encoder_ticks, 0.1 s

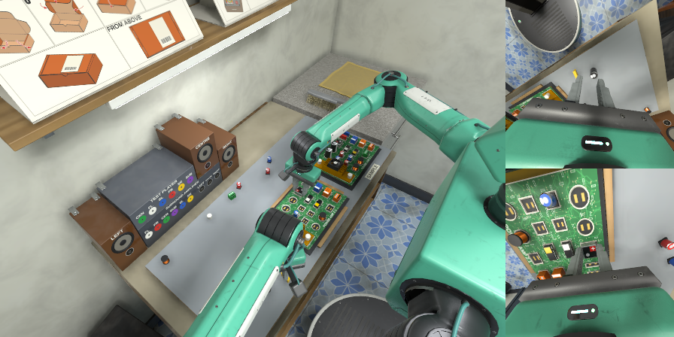R joints 84 38 -97 114 -99 82 -14, 502 -128 53, 0 0 -100, 100 0 0, 27. L joints 95 59 -90 142 -84 91 -138, 359 217 169, 0 0 -100, 66 75 0, 29. Torso joints 649. Base. Camera 199 467 867, 45 -52 -73, -78 -62 -4
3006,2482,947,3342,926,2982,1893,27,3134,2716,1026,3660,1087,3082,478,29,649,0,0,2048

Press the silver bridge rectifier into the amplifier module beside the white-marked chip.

2990,2478,938,3330,915,2969,1886,0,3135,2714,1026,3654,1089,3083,474,29,647,0,0,2048
